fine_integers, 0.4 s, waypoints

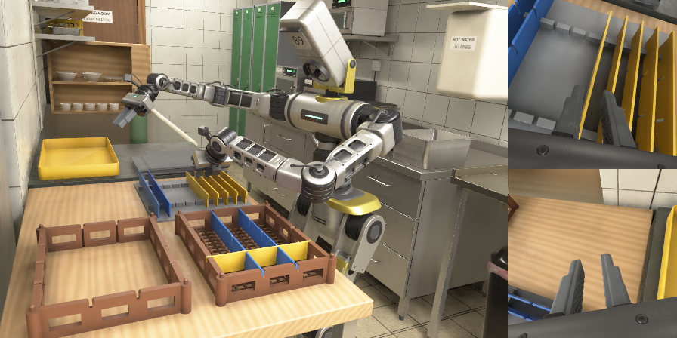R 574 -447 228, 75 16 -64, 20 -98 0, 20. L 409 -176 102, -12 -73 -68, -99 16 0, 20. Base. Camera 1075 920 497, -60 -75 -28, -79 61 6
57410,-44743,22774,-27544,-2841,-12876,2041,40877,-17555,10233,15663,-18472,6894,2026,0,0,0

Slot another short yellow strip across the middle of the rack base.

57418,-44751,22772,-27532,-2845,-12878,2041,39524,-23670,8719,14839,-18996,6477,2026,-1,-2,-2
